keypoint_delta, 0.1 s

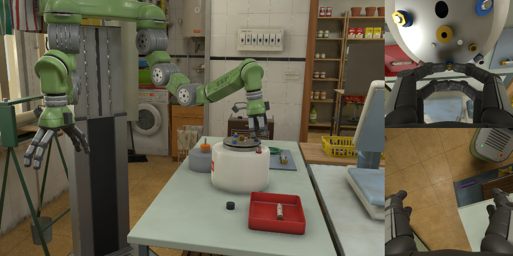R -370 297 942, -1 100 0, 49 1 87, 126, tips 19 -86 139, 18 86 140, -18 86 139, -18 -86 139. L 260 314 1273, 18 98 -6, 32 0 95, 8, tips 19 12 130, 18 -11 130, -18 -6 130, -18 6 130. Base. Camera 503, 0 21 98, 100 -1 0

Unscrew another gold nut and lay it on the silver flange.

R500500500t500500500i500500500m500500499r500500500 L501501497489500517513500530t500497498i500506497m500505497r500496498 B500500500
